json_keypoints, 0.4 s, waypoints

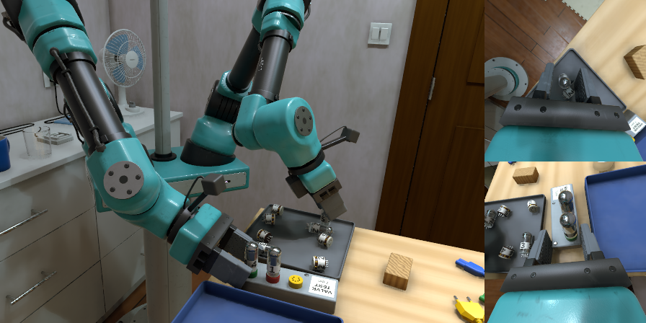R 745 -88 923, 64 65 -41, 72 -70 0, 49. L 662 135 941, 14 53 -84, 97 -25 0, 38. Camera 1161 -317 1253, -84 43 -34, 45 89 4
{"right": {"points": [668.8, -166.3, 972.2, 720.7, -63.9, 923.0, 770.2, -112.3, 923.3]}, "left": {"points": [646.1, 71.6, 1042.1, 690.4, 127.6, 941.4, 634.6, 142.2, 941.5]}}

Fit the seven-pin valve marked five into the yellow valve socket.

{"right": {"points": [668.7, -166.4, 972.4, 724.2, -67.5, 923.1, 766.6, -109.0, 923.4]}, "left": {"points": [646.0, 72.2, 1042.0, 672.0, 132.8, 941.3, 652.6, 137.9, 941.3]}}
